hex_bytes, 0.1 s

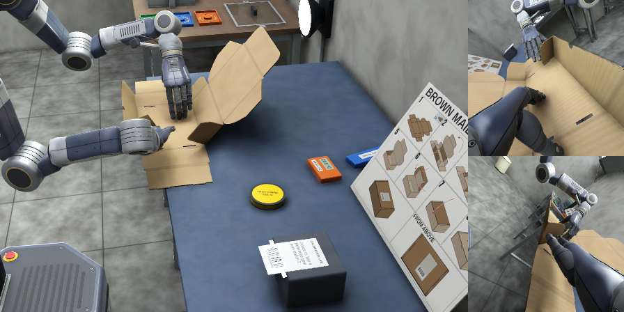R -192 810 1184, 19 96 23, -11 -21 97, 30, tips 55 104 75, 26 143 97, 4 154 102, -17 141 102, -40 123 85. L -177 803 1470, 1 100 -3, -21 3 98, 96, tips 15 11 123, 21 -106 124, 4 -107 125, -13 -107 122, -29 -104 102. Base. Camera 1638, 0 55 83, 100 0 0

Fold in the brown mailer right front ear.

8077DA7F68067F8828B03800800800800800800800800800800800800800800800800800800800800800000800800800800800800800800800800800800800800800800800800
